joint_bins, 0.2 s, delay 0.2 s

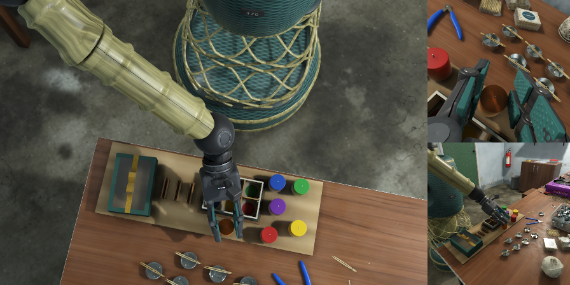R joints 137 19 40 126 40 42 117, 725 19 70, 74 25 -62, 33 -95 0, 36. Torso joints 399. Camera 823 3 1236, -24 -4 -97, -16 99 0

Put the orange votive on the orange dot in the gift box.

140 129 125 130 137 117 121 73 128
